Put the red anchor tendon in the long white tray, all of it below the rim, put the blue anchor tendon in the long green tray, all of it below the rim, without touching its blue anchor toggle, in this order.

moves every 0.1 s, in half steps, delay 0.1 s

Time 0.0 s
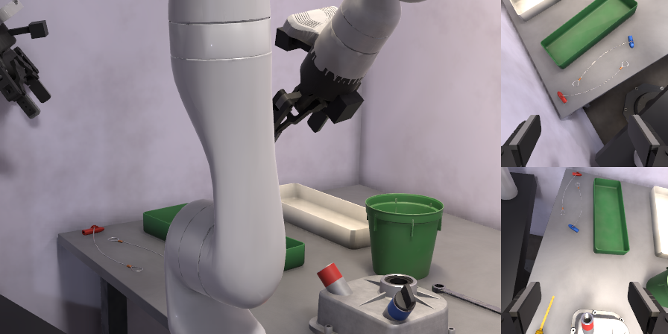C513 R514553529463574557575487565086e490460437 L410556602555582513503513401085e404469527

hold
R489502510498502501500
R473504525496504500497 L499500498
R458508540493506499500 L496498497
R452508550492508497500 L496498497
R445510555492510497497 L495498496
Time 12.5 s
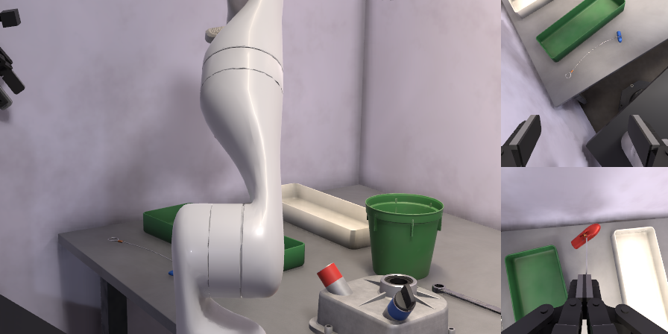C513 R495567637488585550590488542000e499494518 L401551593556582513503513401085e406470524

R600496527508494498500
R602496528510494497500
R600496527508494498500
R591506523506494499500
R574518520506496499500
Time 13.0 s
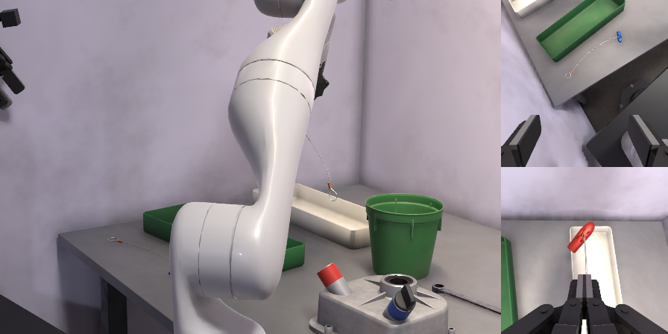C513 R524565645487582556587482546000e517503523 L401551593556582513503513401085e406470524

R549528515
R529528508
R511516503
hold
hold
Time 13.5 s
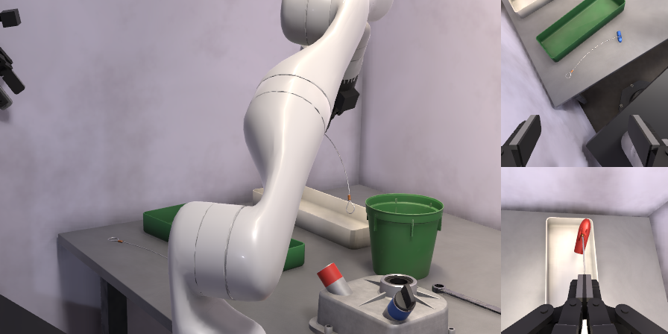C513 R536571648486580558586481547000e525511526 L401551593556582513503513401085e406470524

hold
hold
hold
hold
hold
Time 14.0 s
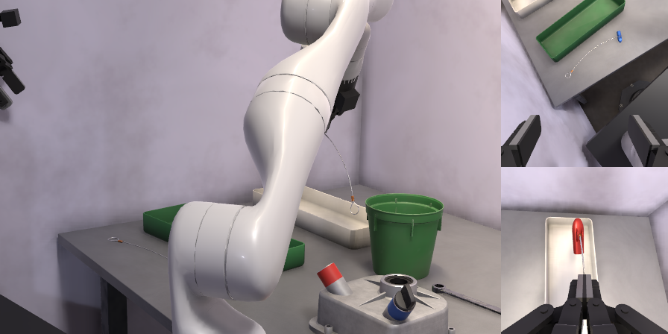C513 R536571648487580558586481547000e525511526 L401551593556582513503513401085e406470524

hold
hold
hold
hold
hold
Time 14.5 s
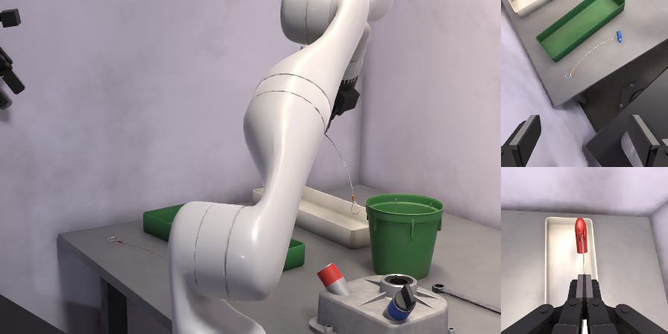C513 R536571648487580558586481547000e525511526 L401551593556582513503513401085e406470524

hold
R500522500496498500500
R497546499494498501500
R495568503492498502500
R489570510
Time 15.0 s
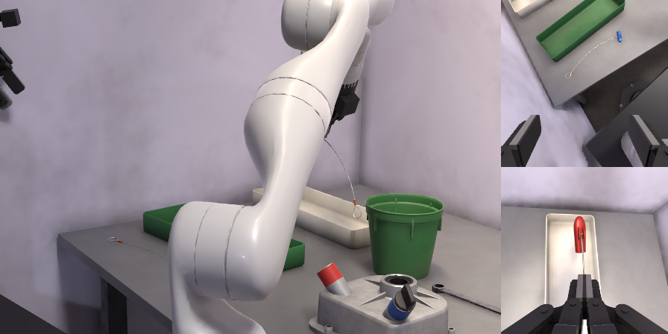C513 R536576648486582556586482548000e525514528 L401551594556582513503513401085e406470524

R485566519
R482566523503500501500
R483566524
R485566523503500501500
R485564523504500500500
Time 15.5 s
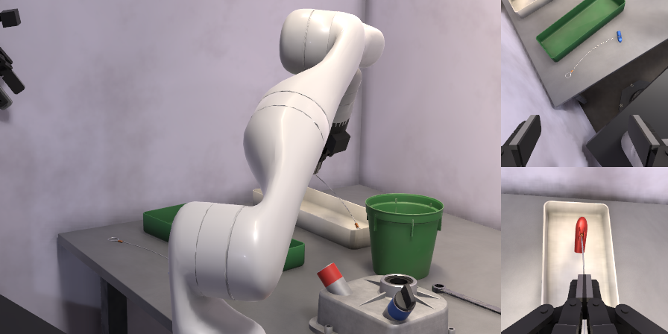C513 R532593652485582555586484549000e524523533 L401551593556582513503513401085e406470524

R489562522
R490552516
R492538511
R494526510
R494524510502500499522
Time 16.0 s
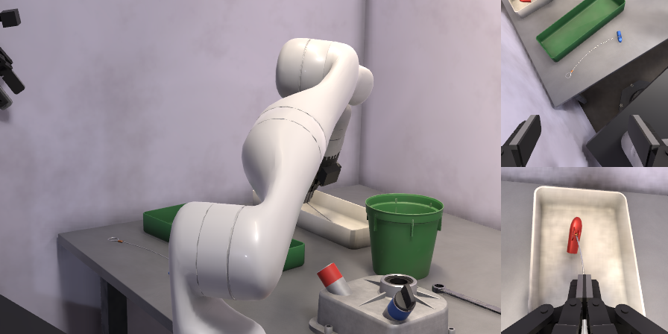C513 R529610658485581556586483548000e523533537 L401551593556582513503513401085e406470524

R496518505
hold
hold
R501496502
hold
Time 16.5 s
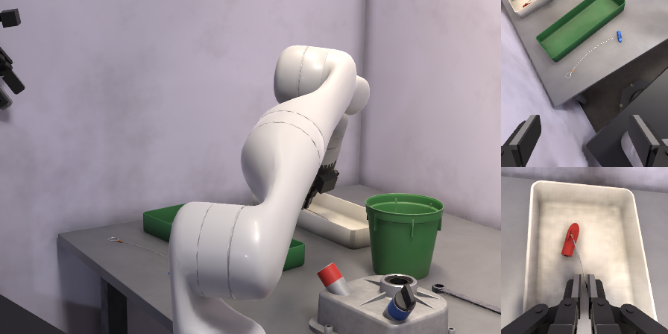C513 R528613659485581557586482548013e523535538 L401551593556582513503513401085e406470524

hold
hold
hold
R500474496
R498448492504498500500
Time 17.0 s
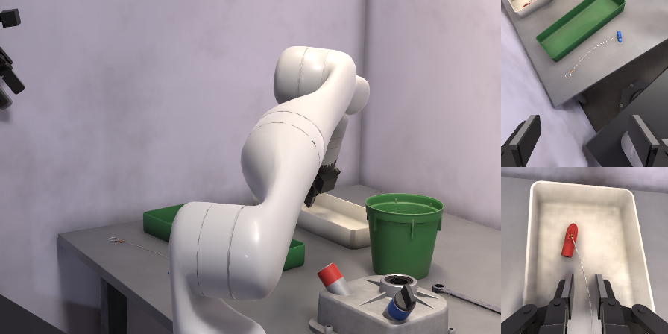C513 R528613659485581557586482548022e523535538 L401551593556582513503513401085e406470524

R492416484508498498500
R482410469
R458448445496500502500
R443486426489502501500
R433502418488504502500e453420461
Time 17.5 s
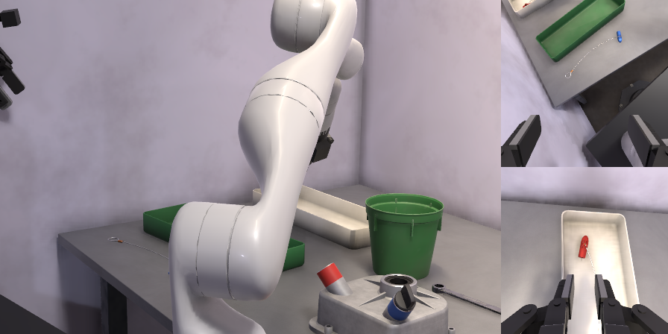C513 R522596649485580558586481548022e521514529 L401551593556582513503513401085e406470524

R430498417488504502503
R433506415487504500503
R433510415487502500500
R430506417488502502500
R432506416488504502500
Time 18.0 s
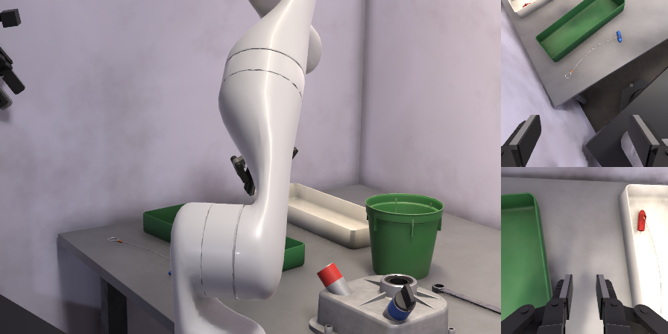C513 R504597628485585550587487547025e509494517 L401551594556582512503513401085e406470524

R429508415486502503500
R430508417486502503500
R433506418487502500500
R429506415487502500500
R431506419488504502500
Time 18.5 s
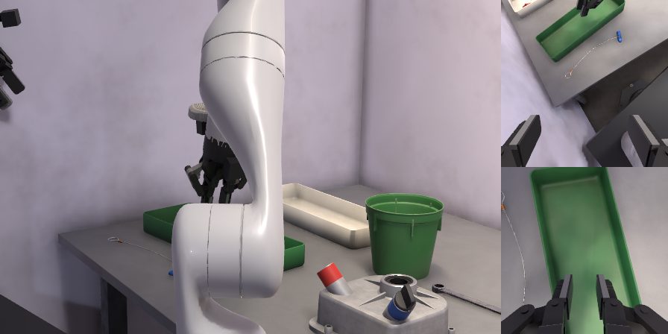C513 R483598602485591539589495546025e498483507 L401551594556582513503513401085e406470524

R440506423489504501500e456476467
R450506438491502500500e464482474
R462502457492500502500e476490481
R482502478e487496493 L500500500
Re497500499
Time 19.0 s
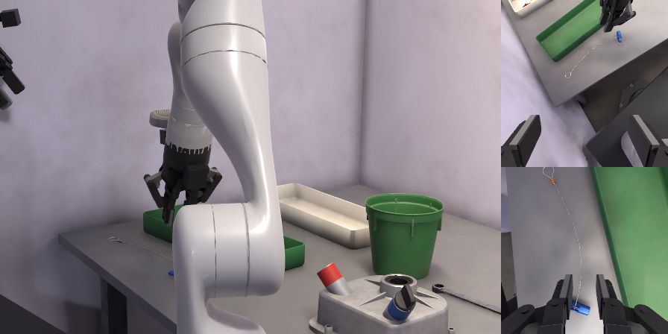C513 R469600585484593532590500544025e488477498 L401551593556582513503513401085e406470524

hold
hold
hold
hold
R496522509
R490546516500498500500
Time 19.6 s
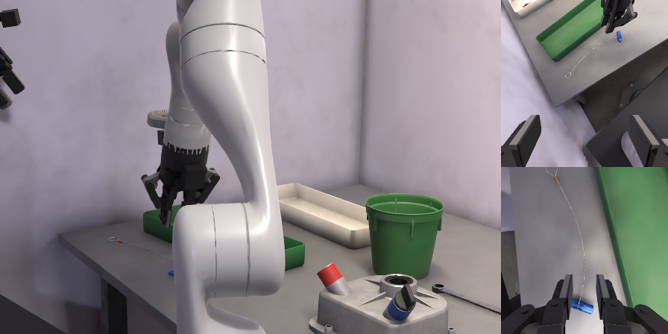C513 R469600585484593532590500544025e487476498 L401551593556582513503513401085e406470524

R488564520499496498500
R490558523
R490548516500498500500
R497532506
R500520504
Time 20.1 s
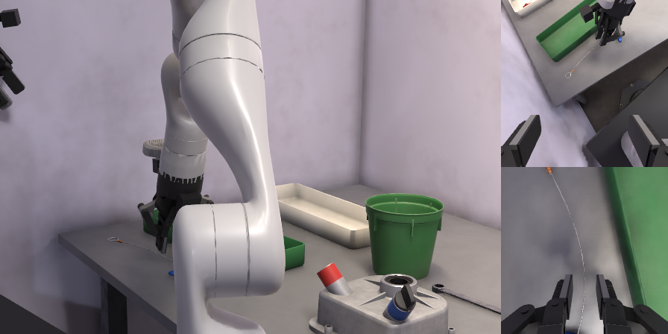C513 R466614590484594531589500546025e486485509 L401551593556582513503513401085e406470524

R500518500
R500512500
hold
R500504500
hold
R500504500500500500490
R500504500500500500490
R500504500500500500490
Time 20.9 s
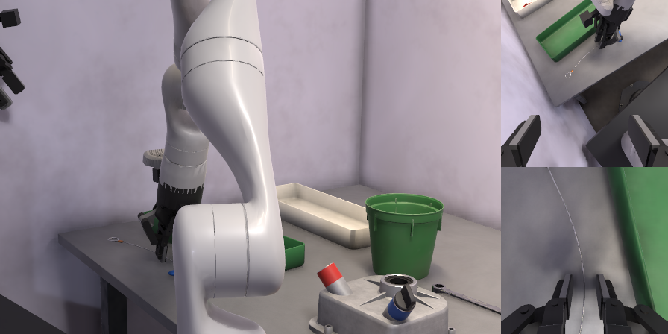C513 R466617591484594531589500546025e487486511 L401551593556582513503513401085e406470524

hold
hold
R499504498500500500483
hold
hold
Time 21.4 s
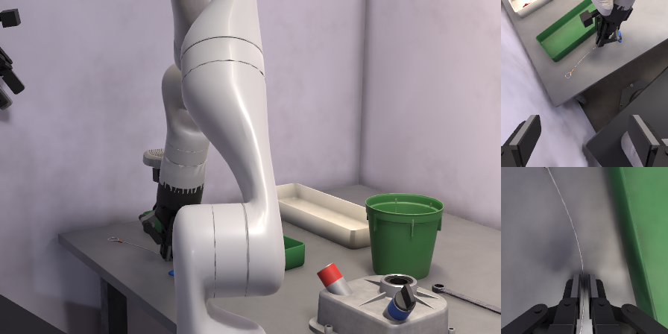C513 R466617591484593532589500546002e487486511 L401551593556582513503513401085e406470524

hold
hold
R500502500
R500488500
R502470499
R500446500
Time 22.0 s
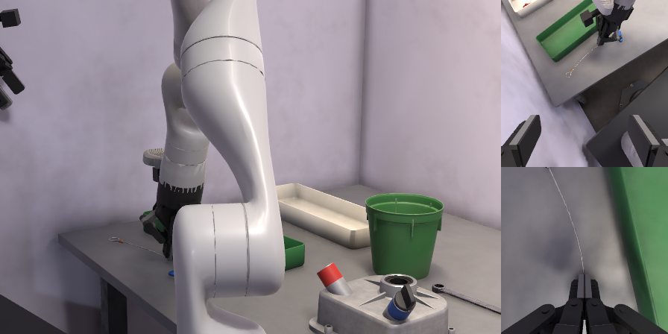C513 R466617590484594531589500546000e487486511 L401551593556582513503513401085e406470524

R501436497
R503422494
R507406492
R509400491
R512404492
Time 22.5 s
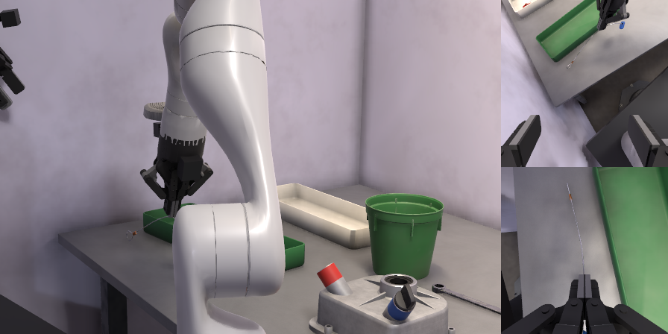C513 R467594589484593532589500546000e487477499 L401551593556582513503513401085e406470524

R515408499
R518414504
R516432505
R509454504
R504478503
